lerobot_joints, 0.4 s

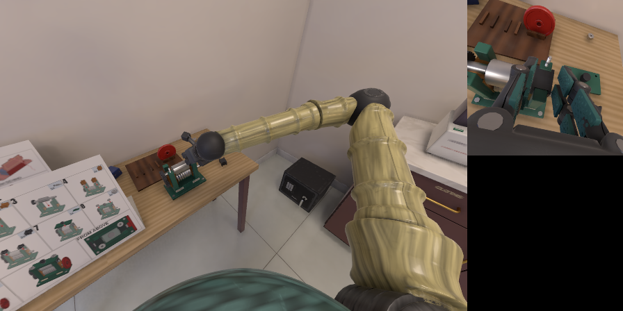R joints 106 38 78 132 49 65 81, 659 43 933, 67 35 -66, 46 -89 0, 33. Torso joints 502. Camera 133 -20 1360, 74 -17 -65, -23 -97 0
{"j1.pos": 105.9, "j2.pos": 37.9, "j3.pos": 78.2, "j4.pos": 132.2, "j5.pos": 49.1, "j6.pos": 64.7, "j7.pos": 80.7, "grip.pos": 29, "t1.pos": 502.3}

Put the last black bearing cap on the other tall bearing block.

{"j1.pos": 106.0, "j2.pos": 37.9, "j3.pos": 78.3, "j4.pos": 132.2, "j5.pos": 49.3, "j6.pos": 64.7, "j7.pos": 80.7, "grip.pos": 37, "t1.pos": 502.3}
